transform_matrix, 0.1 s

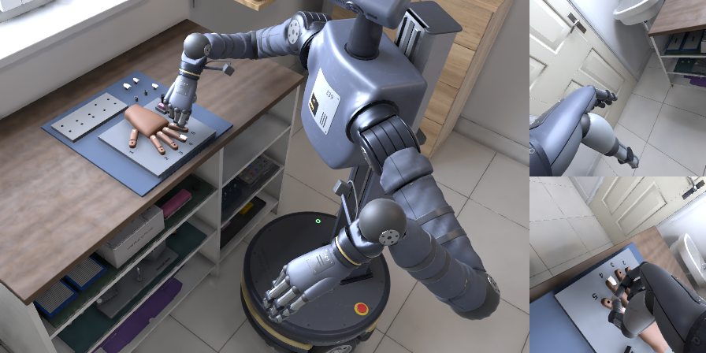R 418 -241 54, 8 -8 -99, 55 83 -3, 0, tips 18 34 106, 19 54 108, 7 44 64, -10 42 57, -22 41 52. L 350 458 232, 0 0 -100, -100 0 0, 96, tips 15 12 123, 21 -106 124, 4 -106 125, -13 -107 122, -28 -104 102. Base. Camera 622 866 1032, -27 -63 -73, -95 31 8
right matrix: -0.828 0.555 0.078 0.418 0.549 0.832 -0.083 -0.241 -0.111 -0.026 -0.993 0.054; gripper: 0.000; thumb: 0.018 0.034 0.106; index: 0.019 0.054 0.108; middle: 0.007 0.044 0.064; ring: -0.010 0.042 0.057; little: -0.022 0.041 0.052
left matrix: 0.000 -1.000 0.000 0.350 -1.000 0.000 -0.001 0.458 0.001 0.000 -1.000 0.232; gripper: 0.096; thumb: 0.015 0.012 0.123; index: 0.021 -0.106 0.124; middle: 0.004 -0.106 0.125; ring: -0.013 -0.107 0.122; little: -0.028 -0.104 0.102
base: 0.000 0.000 0.000

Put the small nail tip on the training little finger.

right matrix: -0.834 0.547 0.069 0.418 0.542 0.837 -0.075 -0.242 -0.099 -0.025 -0.995 0.053; gripper: 0.001; thumb: 0.018 0.038 0.104; index: 0.019 0.051 0.106; ring: -0.010 0.043 0.057; little: -0.021 0.041 0.052
left matrix: 0.000 -1.000 0.000 0.351 -1.000 0.000 -0.001 0.458 0.001 0.000 -1.000 0.232
